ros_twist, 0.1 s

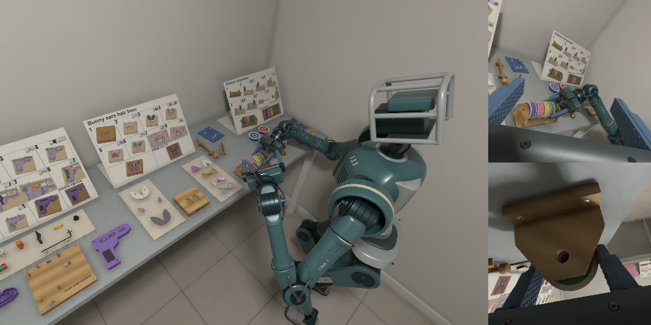R 510 -73 49, 21 76 -62, -97 26 0, 65. L 400 202 302, 57 -82 -7, -74 -55 39, 110. Base. Camera 157 850 894, 32 -67 -67, -85 -51 11

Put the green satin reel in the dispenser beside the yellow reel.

right_twist: {linear: {x: 0.000, y: 0.000, z: 0.000}, angular: {x: 0.00, y: 0.00, z: 0.00}}
right_gripper: {position: 0.077}
left_twist: {linear: {x: 0.000, y: 0.000, z: 0.000}, angular: {x: 0.00, y: 0.00, z: 0.00}}
left_gripper: {position: 0.110}
cmd_vel: {linear: {x: 0.000, y: 0.000}, angular: {z: 0.00}}
